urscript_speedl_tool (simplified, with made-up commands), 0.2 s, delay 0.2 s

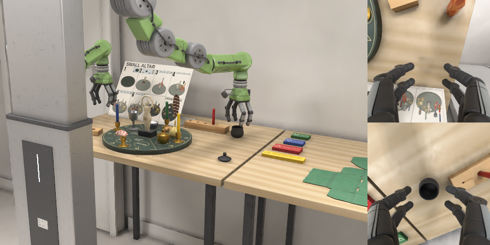R 244 489 1810, 0 100 0, -50 0 86, 69, tips 18 -43 146, 18 43 146, -18 42 147, -18 -43 147. L -378 464 2022, 0 100 0, -89 0 45, 60, tips 19 38 147, 18 -38 147, -18 -38 147, -18 38 147. Base. Camera 563, 0 27 96, 100 -1 0

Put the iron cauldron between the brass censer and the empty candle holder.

right: speedl(in_tool([-0.001, -0.002, 0.000, 0.00, 0.00, 0.00]), a=5)
right: rq_move(114)
right: set_thumb([0.000, 0.000, 0.000])
right: set_index([0.000, 0.000, 0.000])
right: set_middle([0.000, 0.000, 0.000])
right: set_ring([0.000, 0.000, 0.000])
left: speedl(in_tool([0.000, 0.000, 0.000, 0.00, 0.00, 0.00]), a=5)
left: rq_move(135)
left: set_thumb([0.000, 0.000, 0.000])
left: set_index([0.000, 0.000, 0.000])
left: set_middle([0.000, 0.000, 0.000])
left: set_ring([0.000, 0.000, 0.000])
set_base([0.000, 0.000, 0.00])
